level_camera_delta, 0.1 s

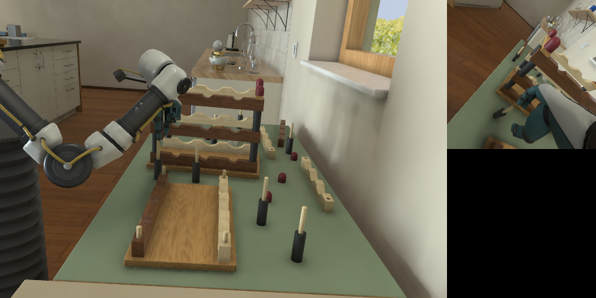R -161 299 1002, 2 100 -1, 7 1 100, 39, tips 14 20 124, 24 73 125, 7 74 125, -10 40 66, -22 39 59. Base. Camera 455, 2 32 95, 100 -7 0

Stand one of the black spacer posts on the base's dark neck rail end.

R490502515501509502501t500499500i500500500m500500500r500500500l500500500 B500500500
